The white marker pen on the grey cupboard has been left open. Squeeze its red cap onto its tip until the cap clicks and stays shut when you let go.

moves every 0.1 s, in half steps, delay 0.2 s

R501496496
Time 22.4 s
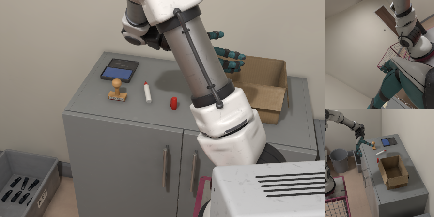C538 R548619465594515532531507405096t515488623i521606624m504606625r487607622e500550405

hold
R503498499i501500500r500489501
R503498499i502500500m501500500r500458494
Rm502500500r502436467
Rm502500500r503448447
Ri501500500r502476456
Rr501496478
Rr500499493
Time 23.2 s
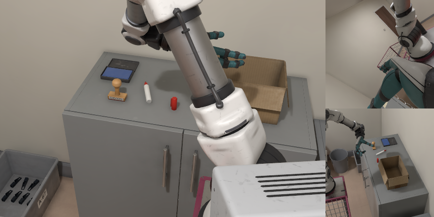C538 R548619465594515532531507405096t515488623i523606624m506606625r490540582e500550405

Rt500501500i500499500m500499500r500500495
R491502508503504503500t500512501i500485501m500488500
R477512526506508508500i500485501
R469524539510514514500t500514501i500487500m500488500
R469534539515522519500t500512500i500490500m500488500
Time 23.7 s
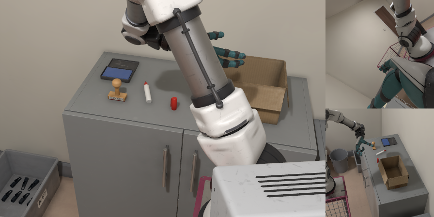C538 R547620466594516530529509405089t515494624i524597626m506600625r490540567e498551407

R473538533518526522500t500506500i500495500m500488500
R475540532518526524500t500506500i500495500m500495500
R478536529517526526500t500501500i500499500
R478534529517526526500t500510500i500495500m500498500r500500498
R478532529515526526500t500501500i500499500m500499500r500500499
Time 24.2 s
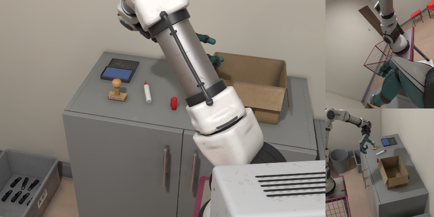C538 R539630476594530514506525403062t515508624i524584625m506585625r490540567e496559419

R478530529513526525500t500510500i500494500m500494499r500500498
R477530533513526527500t500498500i500501500m500499500r500500501
R475528534515526528500
R475526534515526528500
R475524534512528529500
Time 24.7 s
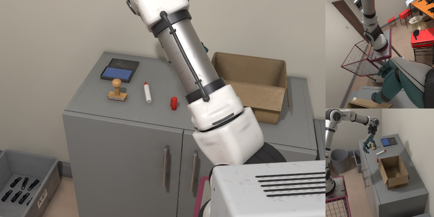C538 R532640484587550497477535409052t515514625i524581625m506582625r490540565e499564429

R474524536510528528500
R472524537510528528500
R472524537511528526500
R471522539511528526500e518524535
R469522541511528526500e518524535
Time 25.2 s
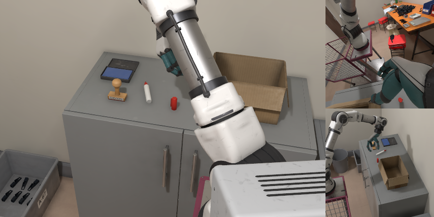C538 R524648493570570484447535423057t515511624i524582625m506583625r490540566e504568439

R468522542511528526500e523524534
R468522542510530528500e525522535
R466522542510530528500
R466522544509530526500
R465524546509528526500
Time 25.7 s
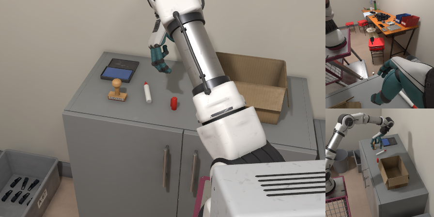C538 R514655505546585476422526443057t515511624i524582625m506583625r490540566e510574447

R462526547509530526500
R462528547509530526500
R460532548509530526500
R459538550509530526500
R463544545509530526500
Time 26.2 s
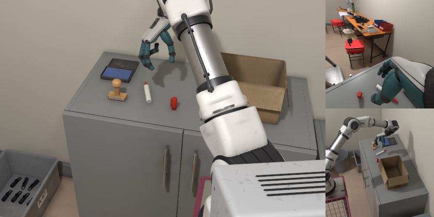C538 R504663517520594473406510467057t515511624i524582625m506583625r490540566e516581455

R467550538508526521500
R478538525506518514500
hold
hold
hold
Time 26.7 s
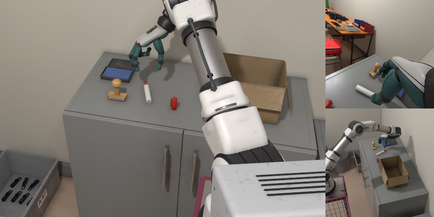C538 R495674527499597476401496486057t515511624i524582625m506583625r490540566e519587460

hold
hold
hold
R504494495
hold
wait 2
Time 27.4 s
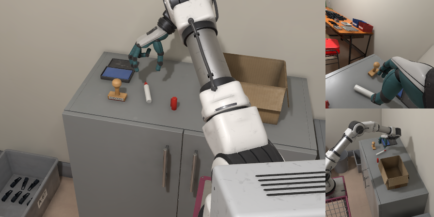C538 R495674527498597477401495487057t515511624i524582625m506583625r490540566e519586459

R500512494t500505500i500495500m500495500
R499530489
R500552487i500495500m500495500e488528511
R499560489500498500500t500504500i500495500m500495500
R500562492t500504500i500495500m500495500
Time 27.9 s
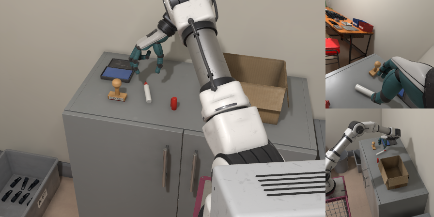C538 R495678526498597477401495487049t515515624i524578625m506579625r490540566e518588460

R502554494500500500500t500504500i500495500m500495500
R501542496t500504500i500495500m500495500
R501528496t500504500i500495500m500495500
R501516498t500504500i500495500m500495500
Rt500505500i500495500m500495500
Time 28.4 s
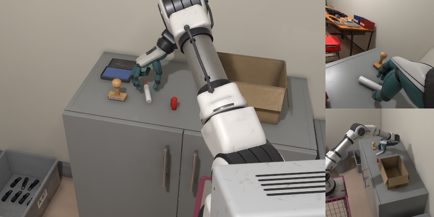C538 R494693525498597476401495486037t515520624i523571625m506571625r490540566e517595463

Rt500505500i500495500m500495500
Rt500505500i500495500m500495500
Rt500505500i500495500m500495500
Rt500505500i500495500m500495500
Rt500505500i500495500m500495500
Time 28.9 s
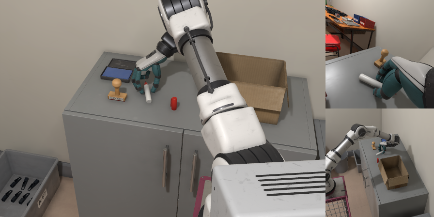C538 R494694525498597477401495487022t515527625i524563626m506564626r490540566e517596464

Rt500505500i500494500m500495500
Rt500502499i500499499m500499499
Rt500509497i499497498m500497498r500500499
Rt501516495i499494497m500494496r500500497
Rt502520494i498491497m500491496
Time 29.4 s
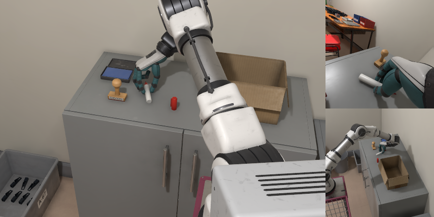C538 R494694525498597477401495487015t515529625i524559626m506560626r490540566e517596464

R501492496t502518494r500500497
R502474494508506494500r500500497
R500456492516512488500
R500450485524516484500i499490497r500500497
R503460484525518480500
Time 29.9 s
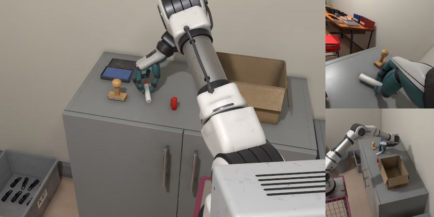C538 R494692525500598480401498489012t516532624i523559625m507559625r490541562e516589460

R503466484527520479500r500501497e461434436
R503470484527518479500
R502474482527518479500
R503476484529518480500r500501498
R501480484529516480500
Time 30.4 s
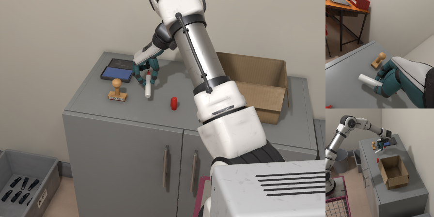C538 R495683522515599501401515507012t516532624i524559625m507559625r490541558e507572444

R503482484529516480500
R501484484529514480500
R500484485529514480500
R500486485529514480500
R500488485531514480500
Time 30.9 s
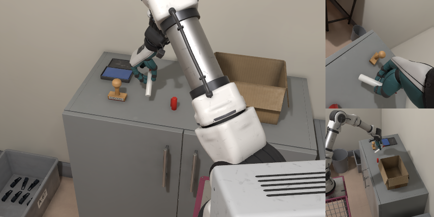C538 R496679519534591522408528527012t516532624i524559625m507559625r490542556e501562429

R502490488531512480500
R502492488529510480500
R504498487524510482500e586474527
R504492489523508486500e605476541
R504484495524506489500
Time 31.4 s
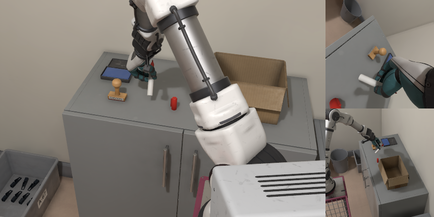C538 R497677517552575539417534545012t516532624i524559625m507559625r490542556e507556424

R496488492527504487500
R499494491529506486500
R500496492534506485500
R502496492538506487500
R501496496539504489500
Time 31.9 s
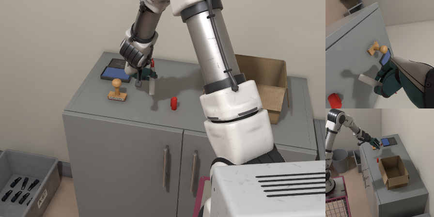C538 R498675516563558551424532557012t516532624i524559625m507559625r490542556e513555428

R501498498538502491500
R502502501539502495500
R501506503538500499500e467544534
R501516503535498502500e469552541
R503526505532498506500
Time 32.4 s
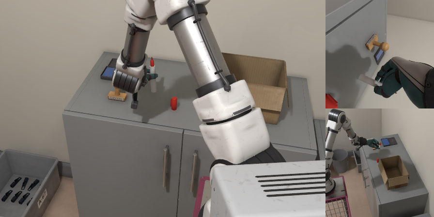C538 R498674517568534565428515568012t516532624i524559625m507559625r490542556e504563433

R501520503522498505500
R502510501
hold
R503498499502500501500
hold
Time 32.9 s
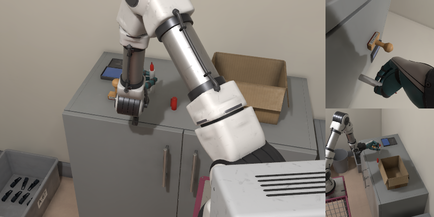C538 R498678518566523571427500568012t516532624i524559625m507559625r490542556e499572438

R503496499500500500500
hold
hold
R501506498499500504500
R501518498496500507500
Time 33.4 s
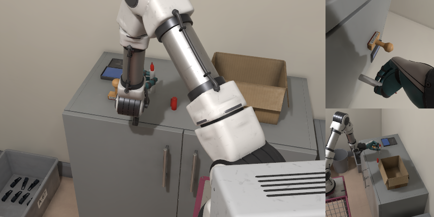C538 R498678518566523571427500568012t516532624i524559625m507559625r490542556e499572439

R503520499496500507500
R503514499
R501506498
Rt503517494r500501499
hold
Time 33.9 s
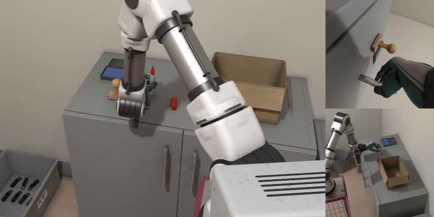C538 R498683518565527571427499568012t516532624i524559625m507559625r490542556e499574441

hold
Rt502512497i499494498m499494498
Rt500503500i500499500m500499500
Rt500499500i500502500m500502500
Rt500497500i500504500m500504500
Rt500494499i500509499m500508499r500499502
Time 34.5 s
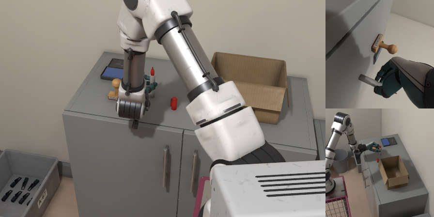C538 R498683518565527571427499568013t516531624i524559626m506560625r490543555e499574441

Rt500487500i500514500m500513500r500499505
Rt500492500i500511500m500510500r500499506
Rr500499505
Rr500499505
Rr500499504
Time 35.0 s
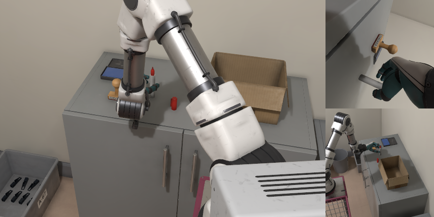C538 R498683518565527571427499568038t515520624i524573625m506573625r490542560e499574441

Rr500499503
Rr500499502
hold
hold
R491488481500504500500t500495500i500504500m500505500
R482484463497510501500
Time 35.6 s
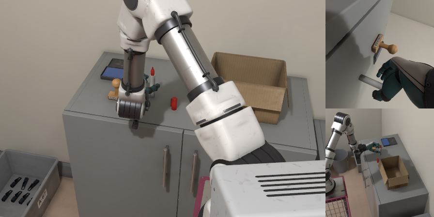C538 R498683518565527571427499568039t515520624i524574625m506574625r490540566e499574441

R486496443497520503500e479494479
R505514437497530503500e476508488
R531522434495536503500e480512496
R550520440494536505500e490508499
R555518456497530503500e498508508
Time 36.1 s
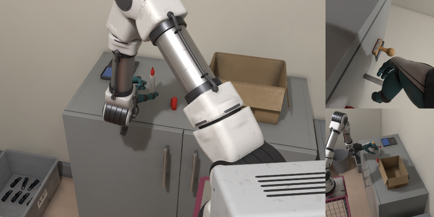C538 R498685505577530556441499581048t515515624i524578625m506578625r490540566e494574437

R548518475497522501500
R528510490
R512502495
hold
R501496498
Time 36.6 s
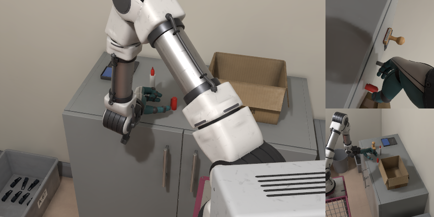C538 R507689498584533543454500589048t515515624i524578625m506578625r490540566e494576438

hold
hold
hold
R500496500499500502500
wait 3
R521502507t500506500i500495500m500495500
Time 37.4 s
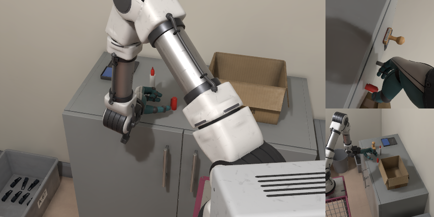C538 R507689498584533543454500589048t515515624i524578625m506578625r490540566e495575438

R539508516
R546510521i500495500m500495500
R539508516502500501500t500504500i500495500m500495500
R523502507t500503500i500495500m500495500
R510498501t500503500i500495500m500495500
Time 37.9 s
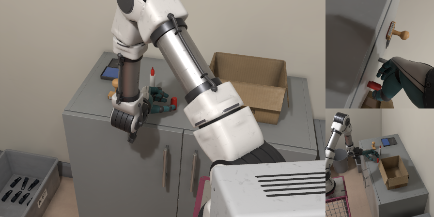C538 R514691502584533543455500589037t515521624i524572625m506573625r490540566e497577442

Rt500504500i500495500m500495500
Ri500495500m500495500
Rt500504500i500495500m500495500
Rt500504500i500494500m500495500
Rt500504500i500494500m500495500
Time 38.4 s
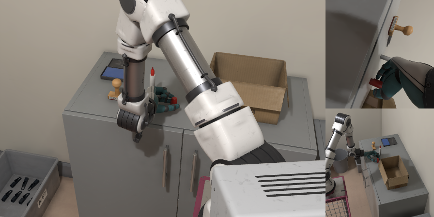C538 R516691502584533543454500589024t515526624i524565626m506565625r490540566e497577442

Rt499504500i500494500m500495500
Rt499504500i500494500m500495500
Rt500499500i499499500m500495500
Rt501504499i499498499m500498499
Rt501511497i499496498m500497498r500501498
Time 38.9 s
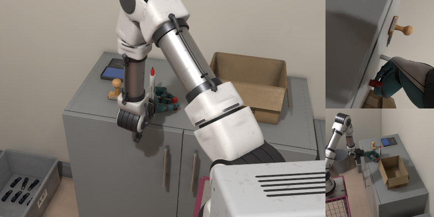C538 R516691502584533543455500589014t515529625i525557626m506559626r490540566e497577442

Rt501518495i499493497m499496497r500500497
Rt501517495i499492497m499494497
R501492498t502516495i498491497m499493497r500500497
R499470497r500500497
R496444499500498500500e522456475
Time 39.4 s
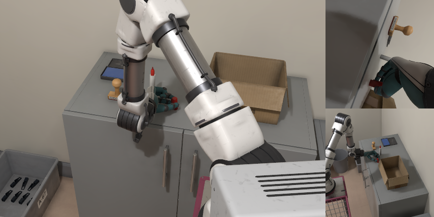C538 R516691502584533543454500589012t515531624i524557625m506558625r490540563e497577442

R489418503500492500500r500501497e535436461
R479402508500486500500e541426448
R466400517500478500500e541428443
R456402528500472500500r500501497e544436447
R452416542500468500500
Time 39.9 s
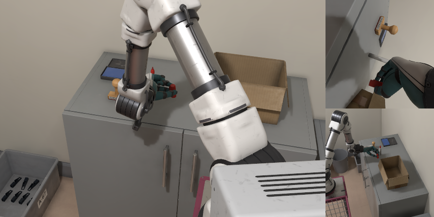C538 R512674504581533549448500586011t515531624i524557626m506558625r490541559e506561431

R450430547500468500500
R454456548500474500500
R465484539500482500500
R480498523500490500500
hold
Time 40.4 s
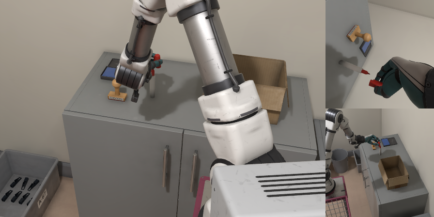C538 R499658516567533567429501570011t515531624i524557626m506558625r490542556e512554425

hold
hold
hold
hold
R503502499493500515500
R504510499488500526500
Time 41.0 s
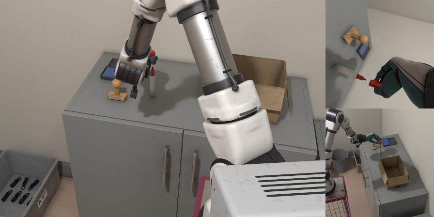C538 R497658518565533569427501568011t515531624i524557626m506558625r490542556e512554426

R504516499489500522500
R503522499
R501522498
R503522499
R501518496e498516520
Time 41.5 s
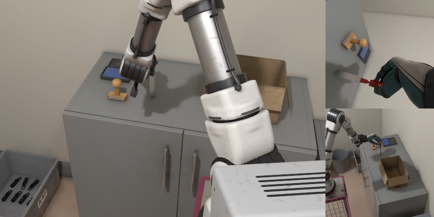C538 R498663518560545566427496568011t515531624i524557626m506558625r490542556e515555428

R501518496
R503516499
R501514498
R501510498
R501508496
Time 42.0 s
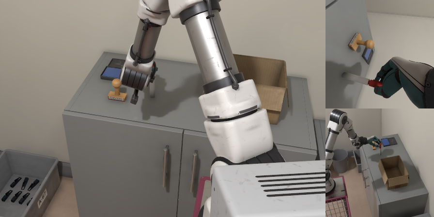C538 R498669518560545566427496568011t515531624i524557626m506558625r490542556e513558432

hold
hold
hold
R503496499
R503488497
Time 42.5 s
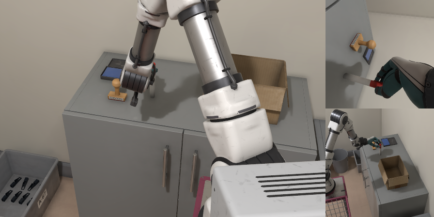C538 R498670518560545566427495568011t513531624i523556625m506558625r490542556e513559432

R503482497
R501480496
R501486498
hold
R503494499
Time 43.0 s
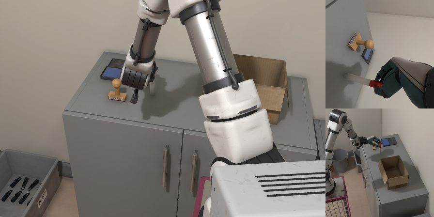C538 R498667518560545566427496568011t514531624i524556625m506558625r490542556e514557430

hold
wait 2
R503496505486496504500
R507498513472492508500
R511496520465490510500t504516495r500501499
R510498522463490512500
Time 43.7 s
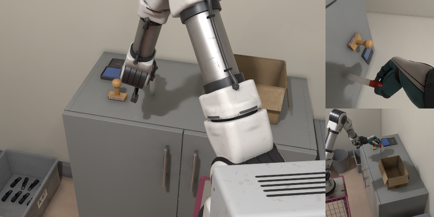C538 R498667519558550564426499567011t514531624i524556625m506558625r490542556e517555429

R510498522464490514500
R511500524464490514500
R511502524464490514500
R509504524466488515500
R511508524466488517500
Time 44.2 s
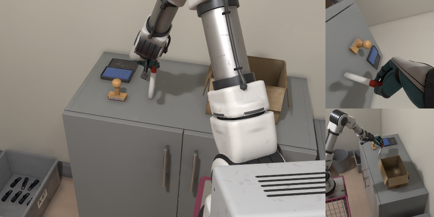C538 R500669525546574549420511559011t515531624i524557626m506557625r490543555e526552430

R511510524466488517500
R509514524466490517500
R507514523467488517500e521534548
R506518521467488519500
R507518519467488519500
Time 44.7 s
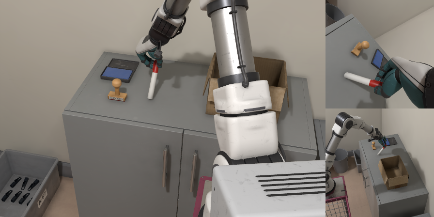C538 R501673531531591527413516547011t515531624i524557626m506557625r490543555e533558439

R505520518467488517500
R503522518469486518500
R500524515469486520500
R500526513469486520500
R499528510469486520500
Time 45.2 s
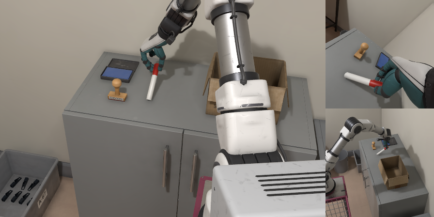C538 R502679535514599503406513532011t515531624i524557626m506557625r490543555e538571453

R498528508469486518500
R494528506469486518500
R489530503469484520500
R489530501471484520500
R489530496471484518500
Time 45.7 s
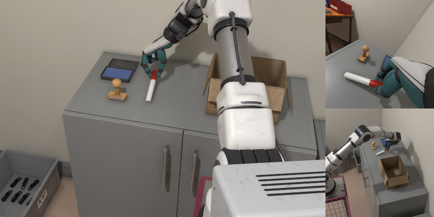C538 R499687537499597476401504517011t515531624i524557626m506557625r490543555e542593467

R488524492476486516500
R490520491482490511500
R496508492489496507500
hold
R501496496
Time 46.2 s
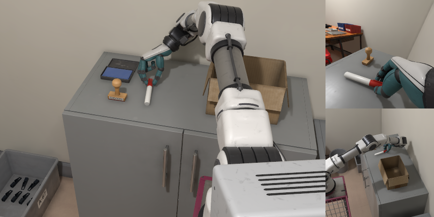C538 R496694535491590457400493506011t515531624i524557626m506557625r490543555e543611474

hold
hold
hold
Rt501508498i499495499m500497499
Rt499500500i500499500m500499500
Rt500498500i500502500m500502500
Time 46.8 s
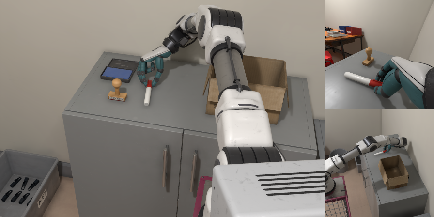C538 R496694535490589455400492506011t515531624i524557626m506557625r490543555e543613474

Rt500496500i500504500m500504500
Rt501491500i500513500m500513500r500499503
Rt501486500i500520499m500518500r500499505
Rt500491500i500515499m500514500r500499506
Rt500496500r500499505
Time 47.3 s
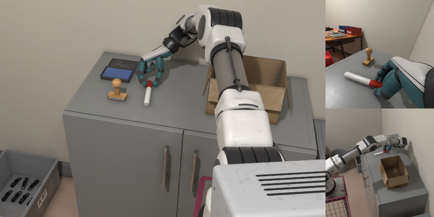C538 R496694535490589455400492506032t515521625i524568626m506569625r490542558e543613474

Ri500501500r500499505
Rr500499504
R494488498502500501500r500499503
R482472498506500500500
R471446497516500497500
